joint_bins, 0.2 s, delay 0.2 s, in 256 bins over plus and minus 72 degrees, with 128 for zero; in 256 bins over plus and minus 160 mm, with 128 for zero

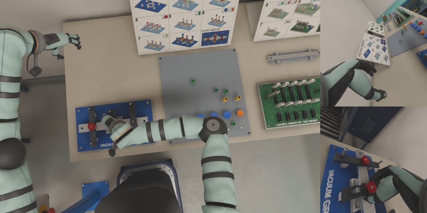R joints 72 29 -79 104 60 -74 79, 432 58 59, 0 -2 -100, 77 64 -1, 31, tips 12 17 105, 20 61 105, 5 61 105. L joints 91 31 -43 35 118 -95 -12, 662 122 296, 0 0 -100, -49 87 0, 50, tips 13 -8 105, 20 -71 106, 5 -71 106. Torso joints 300. Base. Camera 308 -125 1042, 17 -2 -99, -15 -99 0

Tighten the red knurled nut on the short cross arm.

130 125 129 112 177 129 53 97 128 128 128 128 128 128 128 129 128 128 128 128 128 128 128 128 158 128 128 128 128 128 128 128 128 128 128 128 128 128
